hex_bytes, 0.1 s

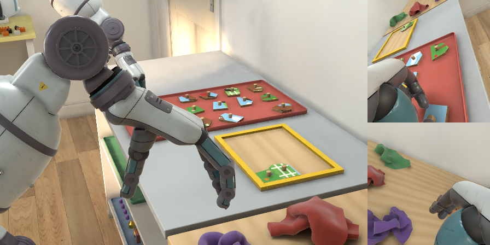R -30 391 636, 0 100 0, 99 0 -12, 119, tips 21 -14 152, 30 130 154, 6 130 155. L -198 624 1587, 2 100 -2, -66 3 75, 9, tips 24 -37 133, 26 -79 135, 9 -54 93. Base. Camera 654, -2 41 91, 100 4 0

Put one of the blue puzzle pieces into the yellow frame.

8008008008008008000008008008008008008008008008007FE80483F800800800ECA800800800800800800800800800800800800
